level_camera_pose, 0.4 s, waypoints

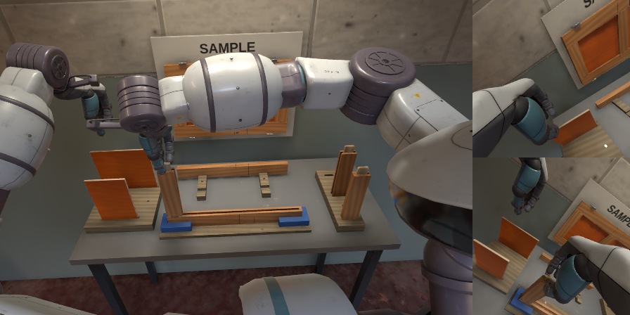R -203 454 608, 1 100 2, -5 -2 100, 20, tips 21 36 153, 30 76 154, 6 77 155. L -386 407 721, 0 100 5, 3 5 -100, 21, tips 22 -38 153, 30 -78 154, 6 -81 154. Base. Camera 705, -1 59 81, 100 3 0
R449614402501600502495498600020t500500500i500500500m500500500 L404602430500600505503505400021t500500500i500500500m500500500 B500500500

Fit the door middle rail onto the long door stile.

R464601405501600502495498600038t500492500i500510500m500510500 L407618439500600509503509400025t499503501i500498500
